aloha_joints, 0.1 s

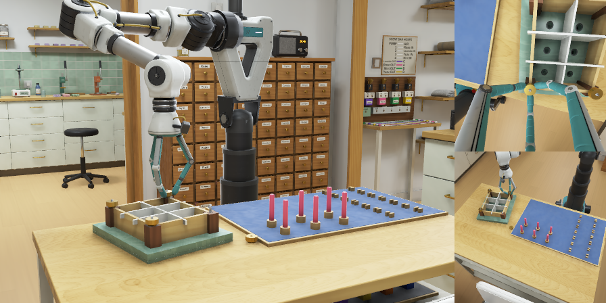R joints 42 96 -67 124 78 -65 145, 356 -509 841, 0 1 -100, -40 -92 0, 22, tips 0 -17 198, 15 8 199, -15 9 198. Torso joints 385. Base. Camera 1464 -1134 1145, -80 58 -16, 59 81 0
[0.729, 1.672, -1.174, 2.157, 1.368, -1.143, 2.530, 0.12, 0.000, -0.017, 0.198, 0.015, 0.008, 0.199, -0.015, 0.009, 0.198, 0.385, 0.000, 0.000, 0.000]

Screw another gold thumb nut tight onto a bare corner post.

[0.727, 1.668, -1.169, 2.160, 1.365, -1.155, 2.738, 0.04, 0.000, -0.008, 0.195, -0.002, 0.002, 0.193, -0.001, 0.000, 0.193, 0.385, 0.000, 0.000, 0.000]
